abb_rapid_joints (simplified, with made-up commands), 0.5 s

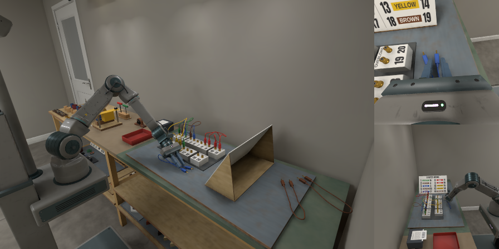R joints -16 52 -39 114 -58 27 -43, 492 -299 44, -5 -79 -60, -100 6 1, 20. Torso joints 489. Base. Camera -138 -966 629, 67 65 -36, 68 -73 -4
MoveAbsJ [-15.5,52.1,-39.2,113.6,-57.7,26.9,-42.8], v10, fine, tool0;
g_MoveTo 19.9;
Set_torso [488.8];
Set_base [0.0,0.0,0.0];

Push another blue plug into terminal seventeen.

MoveAbsJ [-13.7,55.5,-40.3,112.5,-59.3,23.3,-40.9], v60, fine, tool0;
Set_base [0.1,0.0,0.0];
